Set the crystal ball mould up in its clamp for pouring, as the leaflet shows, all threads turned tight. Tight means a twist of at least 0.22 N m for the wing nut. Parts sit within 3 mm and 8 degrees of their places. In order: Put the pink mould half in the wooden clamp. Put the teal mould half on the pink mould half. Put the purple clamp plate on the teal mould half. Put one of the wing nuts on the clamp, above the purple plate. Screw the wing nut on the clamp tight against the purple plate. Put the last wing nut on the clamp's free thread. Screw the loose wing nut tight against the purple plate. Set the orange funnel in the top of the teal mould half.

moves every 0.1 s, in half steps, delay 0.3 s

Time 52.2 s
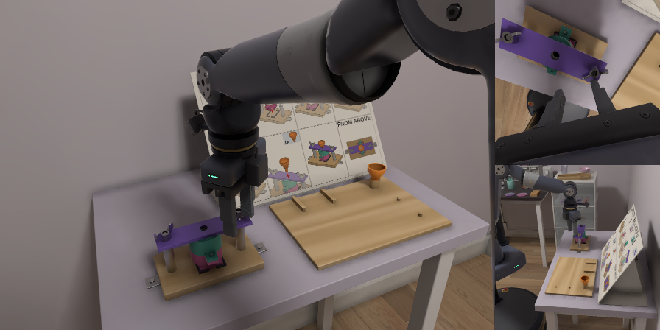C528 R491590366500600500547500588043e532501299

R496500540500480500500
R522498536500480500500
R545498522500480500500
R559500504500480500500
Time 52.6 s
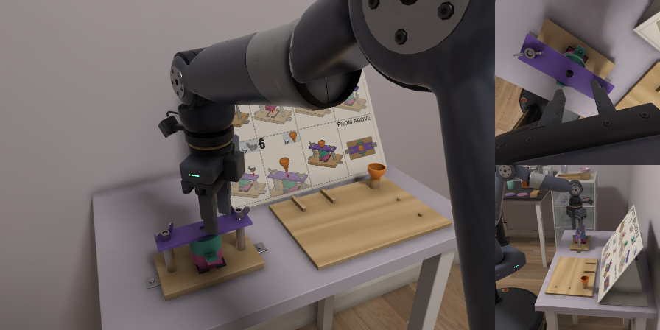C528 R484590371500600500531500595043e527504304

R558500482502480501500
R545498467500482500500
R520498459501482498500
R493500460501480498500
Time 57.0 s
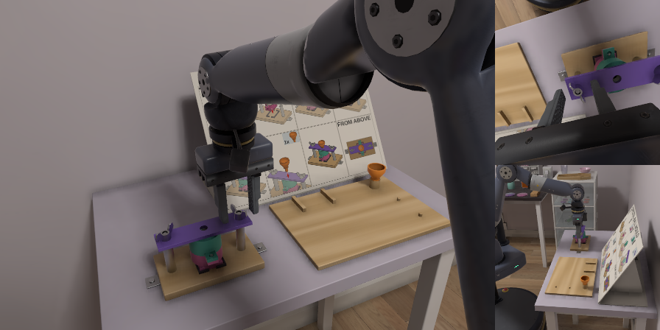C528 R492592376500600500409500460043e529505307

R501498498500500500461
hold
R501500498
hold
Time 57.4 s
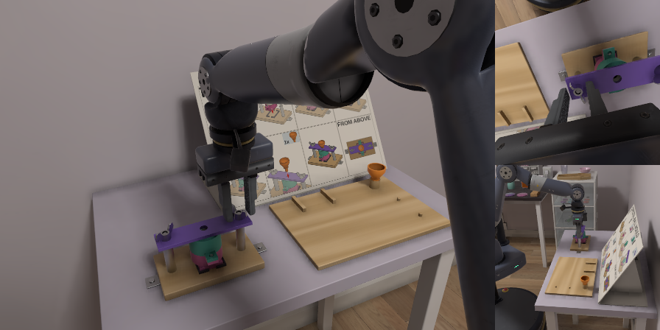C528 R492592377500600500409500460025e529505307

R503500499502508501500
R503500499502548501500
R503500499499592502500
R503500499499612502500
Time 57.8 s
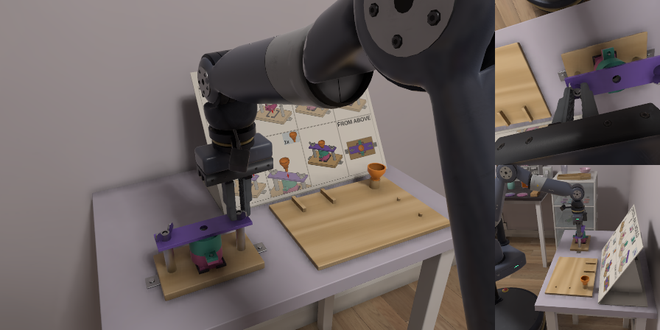C528 R492592376500600500408500460013e529505307

R503500499499612502500
R503500499499614502500
R503500499499614502500
R503500499502606501500
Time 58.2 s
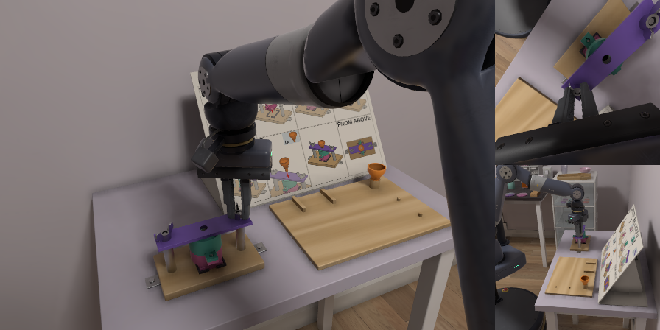C528 R492592376500600500407500536013e529505307

R501500498502596501500
R501500498499578502500
R501500498499556502500
R503500499502532501500
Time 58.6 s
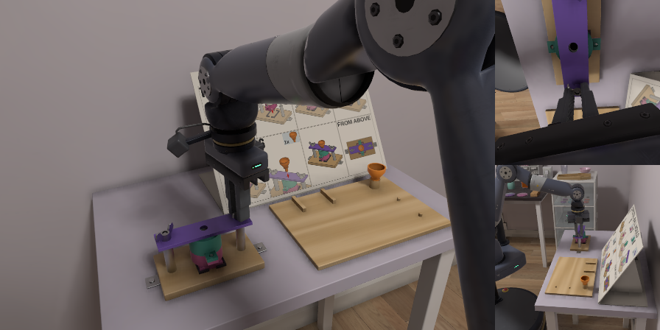C528 R492592376500600500459500591014e529505307

hold
hold
R503500499500506500513
hold
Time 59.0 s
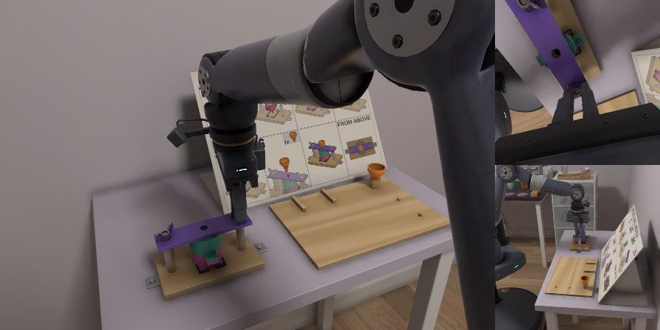C528 R492592376500600500481501598015e529505307

hold
hold
hold
hold
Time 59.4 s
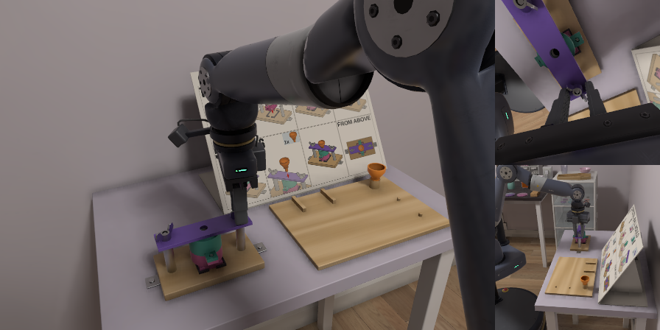C528 R492593376500600499483501599028e529505307

R516484509504492502526
R535470520507482499500
R563476536512468497500
R585492550515456496500
R599502559518450495500
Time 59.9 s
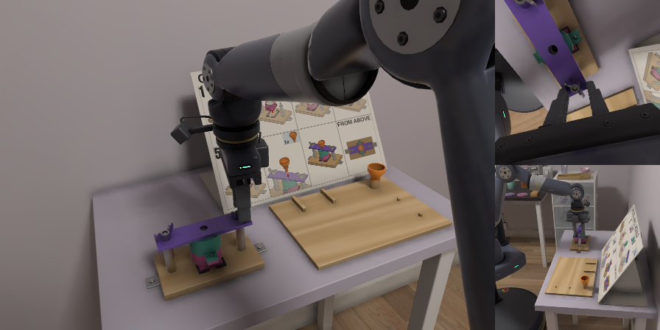C528 R494590378500600501480499598036e530505306

R602506560519448491500
R601506559518448488500
R602506560519448486500
R604506561520448485500
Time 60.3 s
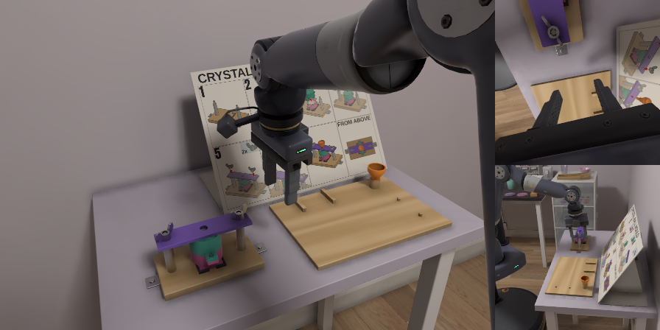C528 R515589391501599515444488582054e538503306

R601506559518450484500
R602506560517450481500
R601504559518450479500
R597504558519452478500
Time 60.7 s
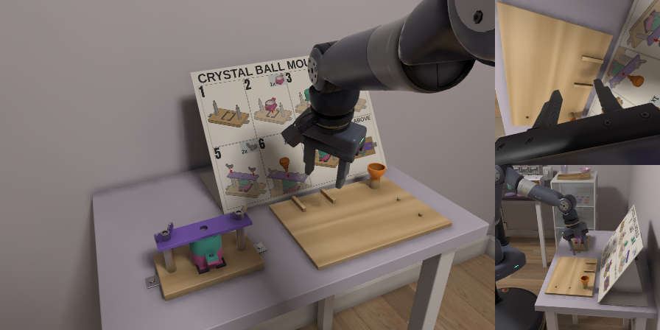C528 R534591403502596527419486557054e544503308

R587504551516458479500
R566502538512470483500
R544502524509480489500
R523500512505488493500
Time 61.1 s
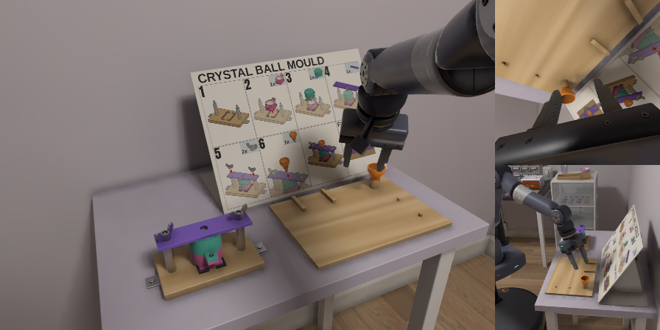C528 R556593416504591540403494522054e551506313

hold
hold
hold
hold
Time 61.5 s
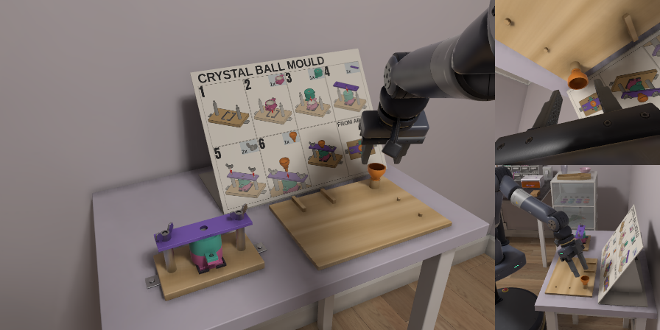C528 R564593421504589545400500508054e555508316

R499518506
R500538515
R501544518
R502534516
R502520510
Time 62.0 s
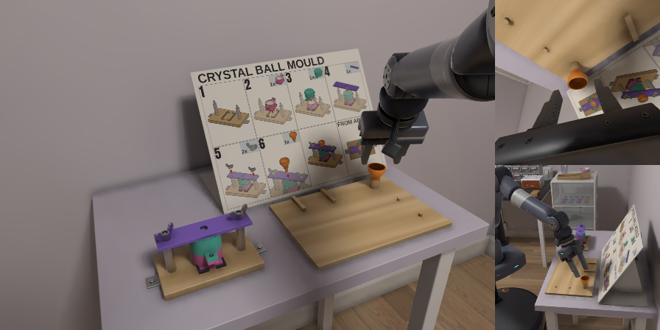C528 R564596422504589545400500509054e555510319

hold
hold
R501498498502500501494
hold
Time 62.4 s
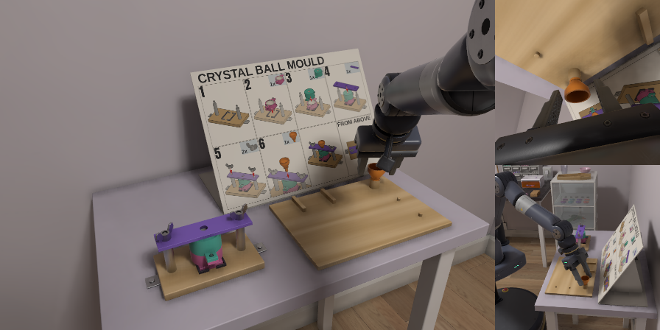C528 R564603425504589545400500509054e556512323

R501498498500500500494
hold
R499498497500500500494
hold
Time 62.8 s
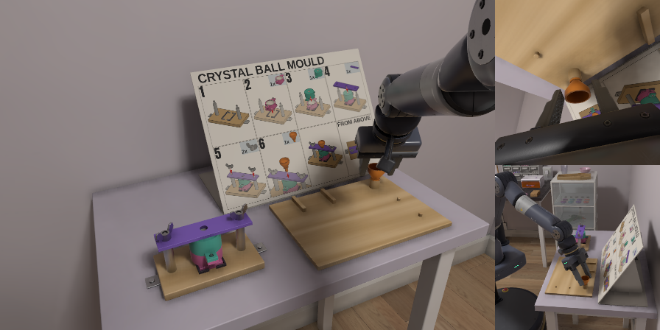C528 R564602425504589546400500509043e556512323

R501498498500500500494
hold
R501498498500500500494
hold
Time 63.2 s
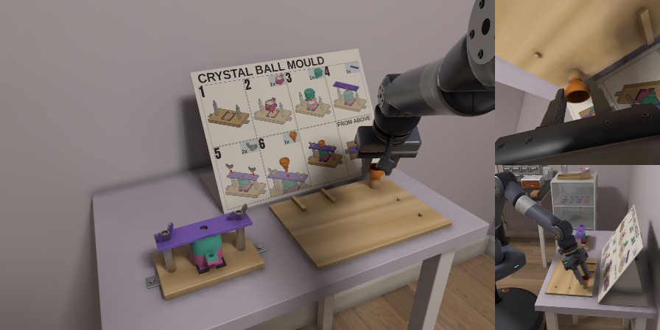C528 R564602425504589546400500509037e556512323

hold
R501470498
R496444494
R470432478500494500500
R439440460498486499500
R416456448498480499500
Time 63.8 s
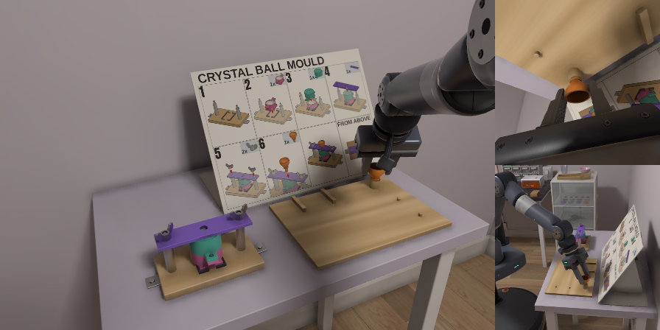C528 R564598425504589546400500509037e555510321

R402472440497478501500
R397480435496476500500
R395480435497476501500
R395480435497476501500
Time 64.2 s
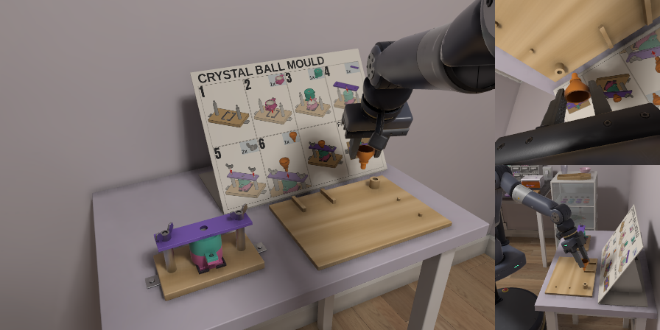C528 R552588418500589545400501500037e551505312

R397482435498476499500
R395482436500476500500
R397480437501476503500
R397480435499476502500
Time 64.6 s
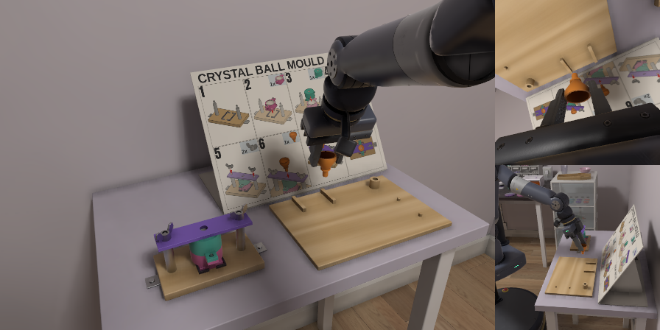C528 R530584404493590543402501482037e546500301

R397480435499476502500
R395480436501476503500
R398482438501476503500
R403496438502476501500
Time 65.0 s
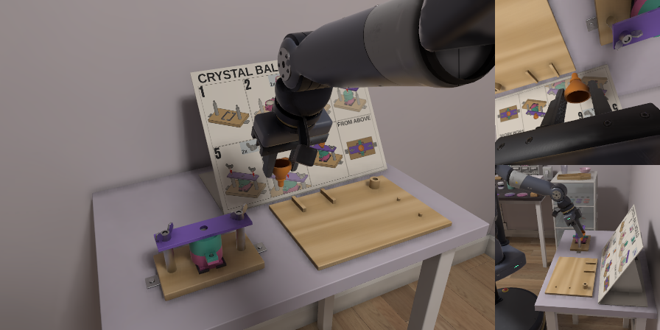C528 R507580390485590541407501465037e542497292

R415512445504480502500
R442528464501486503500
R474534484499494502500
R493524495
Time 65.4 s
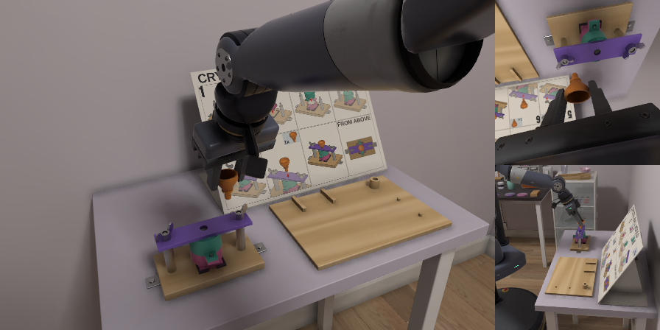C528 R482578375477589539415501447037e538495286

hold
hold
hold
hold
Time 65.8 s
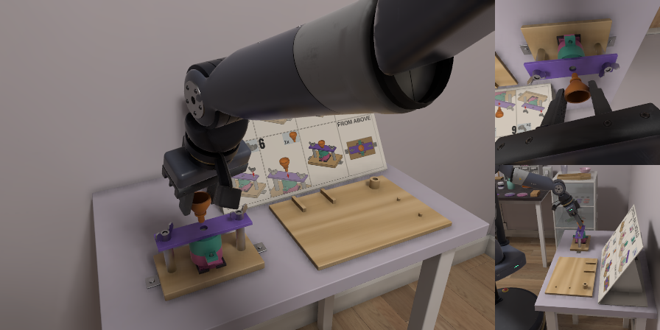C528 R476583372475589538418501443037e536496287

hold
R502498501
R504498502
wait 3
R502502496500498500500
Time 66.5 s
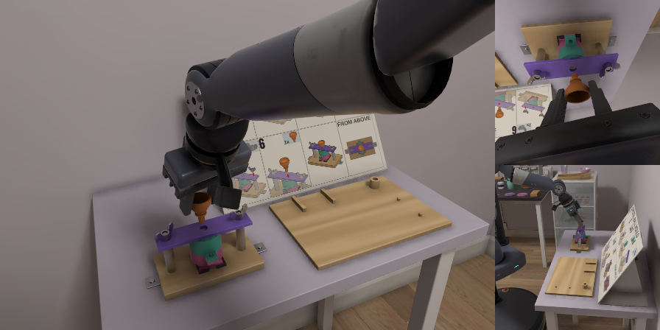C528 R476583372475589538418501443037e536496287

R502506496
R503510497
R503514497
R503516499
R502516501
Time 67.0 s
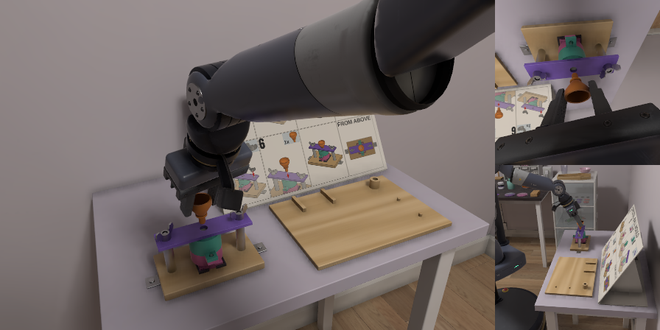C528 R476584372474589538418501442037e536496287

R503518499
R501518498
R501512498
hold
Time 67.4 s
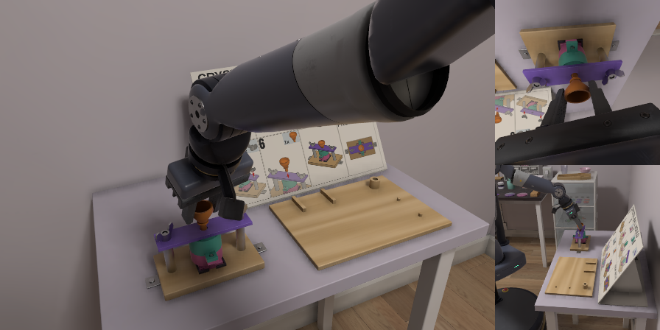C528 R477587372474589537418501442037e535497288

hold
R503498499500498500513
hold
hold
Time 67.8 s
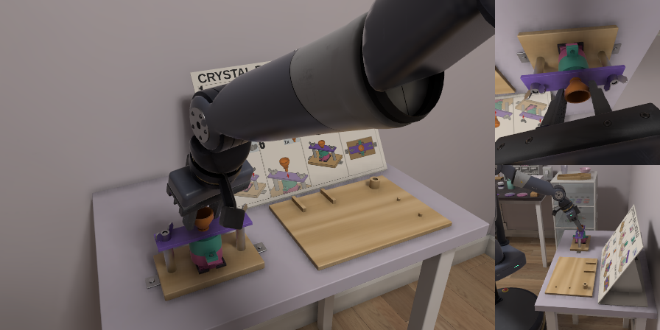C528 R477590371474589538418501442037e535497289

hold
hold
hold
R509474489
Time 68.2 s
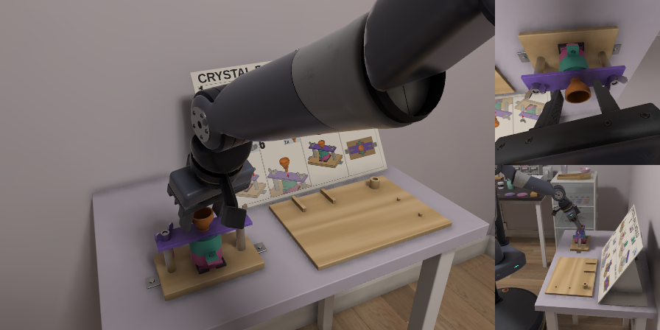C528 R477590371474589537419501442050e535497289

R517444477
R523420467
R528412462
R523422467
R517446477
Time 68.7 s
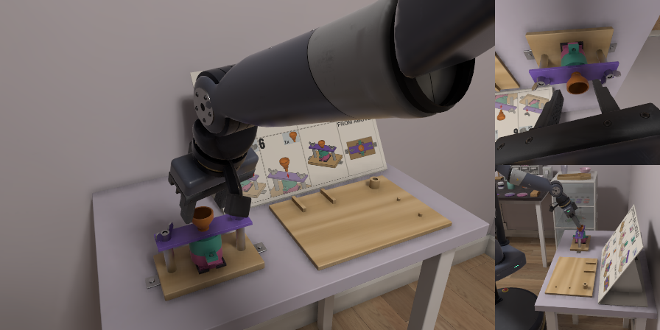C528 R479580367474589537419501442050e540494282

R509472489
hold
hold
hold
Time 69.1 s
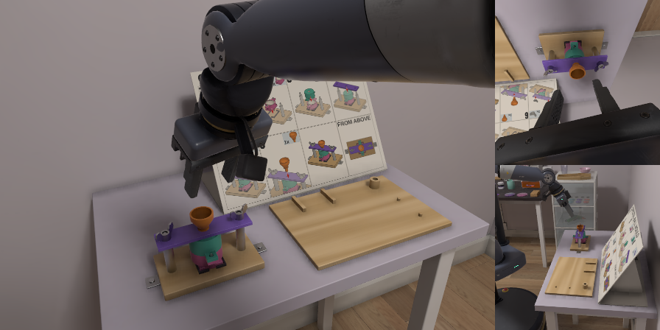C528 R483568362474589538419501442050e545493274

hold
hold
hold
hold
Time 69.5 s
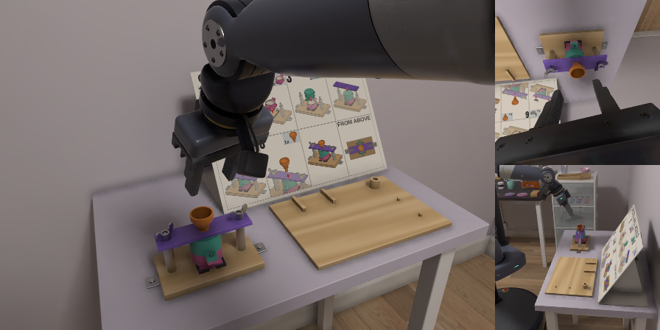C528 R483568362474589537419501442050e545493274

hold
hold
hold
hold
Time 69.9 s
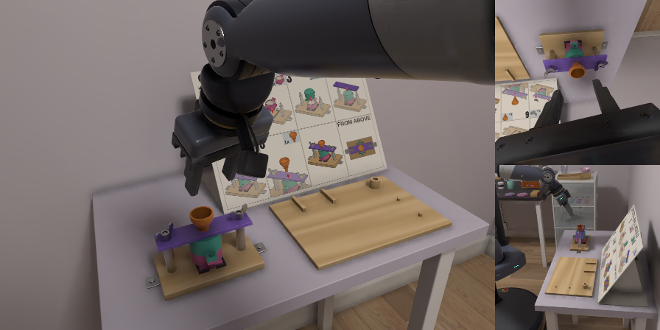C528 R483568362474589537419501442050e545493274

done
